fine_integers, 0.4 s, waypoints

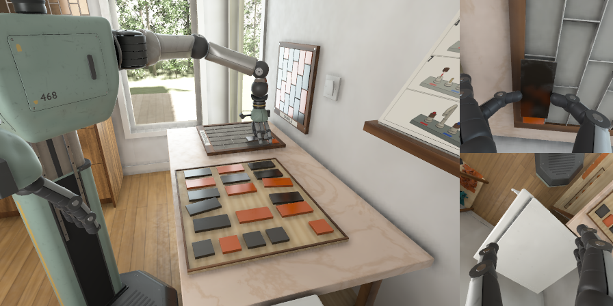R 469 -289 290, 0 0 -100, 0 100 0, 126, tips 0 -75 145, 23 74 147, 0 74 147, -23 74 147. L 325 703 45, 3 -2 -100, -70 71 -4, 42, tips 0 30 130, 23 -101 131, 0 -29 131, -23 -100 130. Base. Camera 782 -355 520, -45 78 -44, 87 50 0
46903,-28948,28998,-11,-31398,15,12610,0,-7530,14509,2303,7363,14674,0,7363,14674,-2303,7363,14674,32491,70301,4539,-11829,28944,-501,4216,0,3045,12955,2303,-10085,13054,0,-2941,13121,-2303,-10029,13049,0,0,0

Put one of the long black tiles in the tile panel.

46883,-28962,29005,-12,-31409,-3,12610,0,-7528,14510,2303,7360,14675,0,7360,14675,-2303,7360,14675,32496,70399,4038,-11829,28945,-503,2719,0,1997,12504,2303,-10166,12980,0,-1143,12325,-2303,-10128,12938,6,-8,-3
